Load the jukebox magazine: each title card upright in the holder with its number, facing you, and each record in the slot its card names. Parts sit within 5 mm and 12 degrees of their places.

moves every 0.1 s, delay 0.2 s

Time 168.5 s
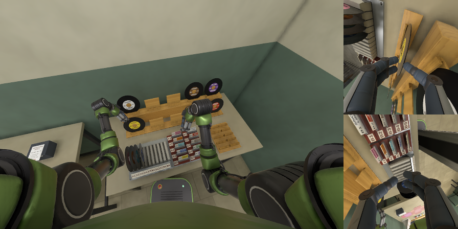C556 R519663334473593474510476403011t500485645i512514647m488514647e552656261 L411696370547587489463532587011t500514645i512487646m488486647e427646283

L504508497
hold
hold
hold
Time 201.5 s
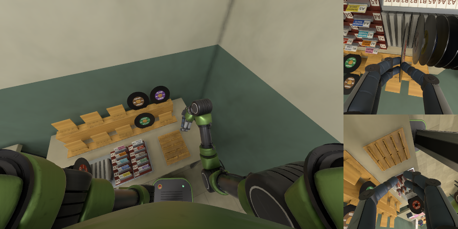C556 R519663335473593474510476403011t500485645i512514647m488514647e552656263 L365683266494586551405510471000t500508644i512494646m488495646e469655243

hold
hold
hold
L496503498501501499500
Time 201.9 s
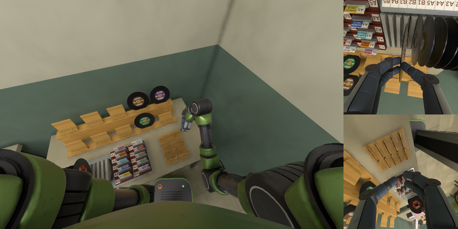C556 R519663335473593474510476403011t500485645i512514647m488514647e552656263 L365684266493586550405509470000t500508644i512494646m488495646e469654243

L492506497502502498500
L492509497
L496512497
L499516498
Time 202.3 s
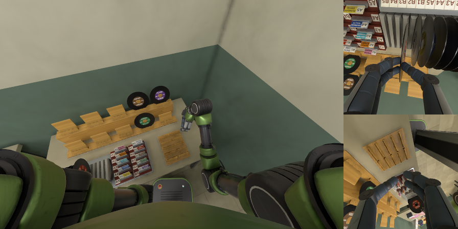C556 R519663335473593474510476403011t500485645i512514647m488514647e552656263 L363685266495586551405511472000t500508644i512494646m488495646e466655244

L501521499
L502525499
L503527499
L503524499
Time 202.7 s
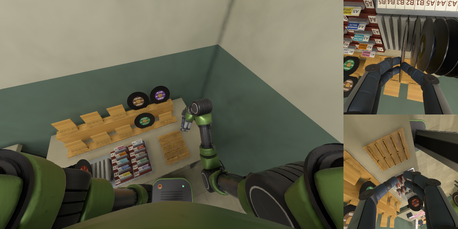C556 R519663335473593474510476403011t500485645i512514647m488514647e552656263 L363692265496585552405512472000t500508644i512494646m488495646e467655244

L502519499
L502511500
L501505499
L501501499
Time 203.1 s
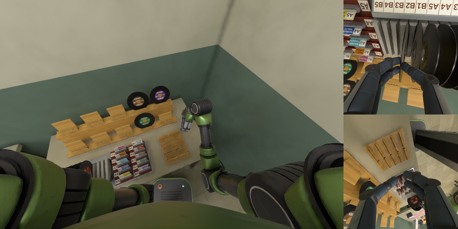C556 R519663335473593474510476403011t500485645i512514647m488514647e552656263 L363699265495585552405512472000t500508644i512494646m488495646e469655244

Lt500485493m500515492
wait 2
Lt500492497i500507497m500508496
L501499500t500499500i500501500m500500501
L502500500t500501500i500498500m500498500
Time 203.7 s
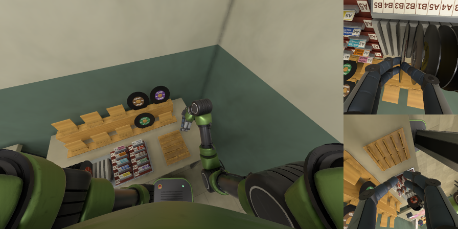C556 R519663335473593474510476403011t500485645i512514647m488514647e552656263 L364700266495585552405511472000t500508644i512494646m488495646e469655244

L503500500t500503500i500497500m500497500
Lt500504499i500497499m500497499
L502499499t500504500i500496500m500497500
L502495498i500496500m500495500
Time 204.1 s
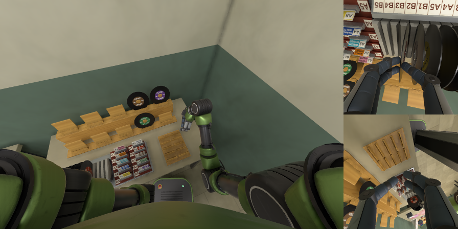C556 R519663335473593474510476403011t500485645i512514647m488514647e552656263 L364700266495585552405511472003t500511645i512491646m488491647e470654244

L503490497
L504483498t500501501i500498500
L506478503500501500500t500501501i500498500
L511475515500503499500
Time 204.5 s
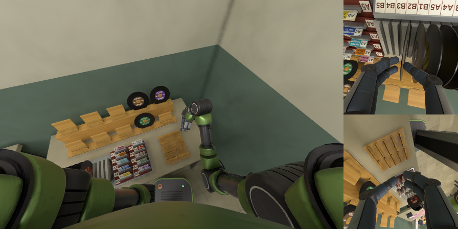C556 R519663335473593474510476403011t500485645i512514647m488514647e552656263 L365697266495585552405511472009t500514645i512487646m488487647e470654244

L515474529499507499500t500501500
L520475543499511499500
L523477552498515499500
L524479558498519499500
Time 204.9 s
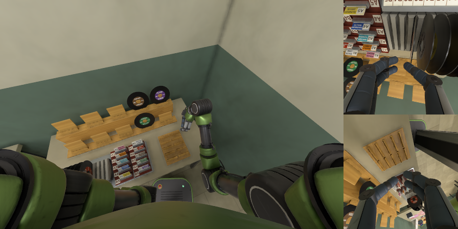C556 R519663335473593474510476403011t500485645i512514647m488514647e552656263 L368690272498586551403512477011t500515645i512486646m488486647e471654242

L524481561498521499500
L523483562499522498500
L523484563499522498500
L523485563499522498500
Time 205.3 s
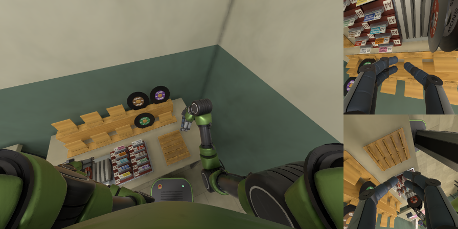C556 R519663335473593474510476403011t500485645i512514647m488514647e552656263 L378682294511588547401513500012t500515645i512486646m488486647e465655235

L523485563498522498500
L523486564498521498500
L523485564498521498500
L523486565499521498500
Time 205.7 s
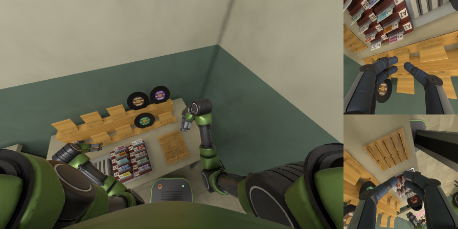C556 R519663335473593474510476403011t500485645i512514647m488514647e552656263 L385678313523588541404515522012t500515645i512486646m488486647e455657236

L523486564499521498500
L523486564499521498500
L523486564499520499500
L523486564498520499500
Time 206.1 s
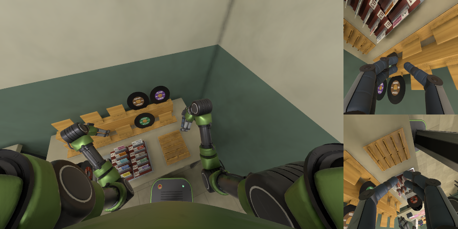C556 R519663335473593474510476403011t500485645i512514647m488514647e552656262 L394673337535589531414518547012t500515645i512486646m488486647e439657251

L523487565498521499500
L523486565498521498500
L523486564499521498500
L523486564499521498500
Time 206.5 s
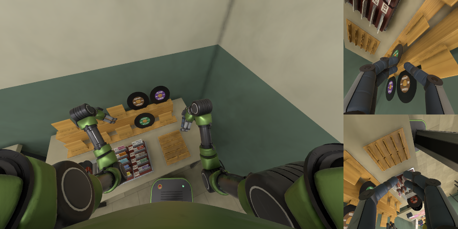C556 R519663334473593474510476403011t500485645i512514647m488514647e552656262 L401669359542589518428521566012t500515645i512486646m488486647e430652269

L524487564499521499500
L524486564498520499500
L524487564499520499500
L523488562499517499500
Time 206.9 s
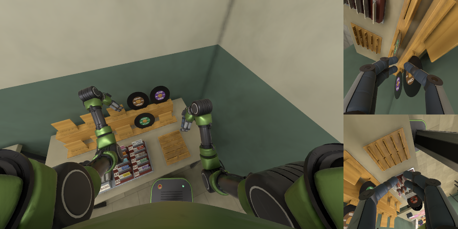C556 R519663334473593474510476403011t500485645i512514647m488514647e552656262 L409665381547588505447524581012t500515645i512486646m488486647e425642290

L523490558499514499500
L520493548500510500500
L517496537500506500500
L513503521501503500500
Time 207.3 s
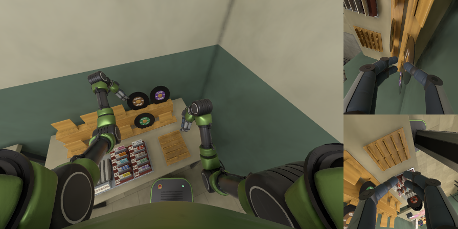C556 R519663334473593474510476403011t500485645i512514647m488514647e552656261 L417662401548587494463526589012t500515645i512486646m488486647e424627308

L509508510
L506512501
L504512498
L503508497
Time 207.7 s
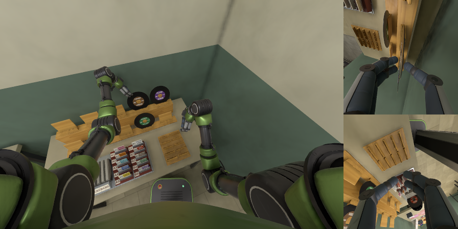C556 R519663334473593474510476403011t500485645i512514647m488514647e552656261 L420663407548587493466526590012t500515645i512486646m488486647e424623312

hold
hold
hold
hold
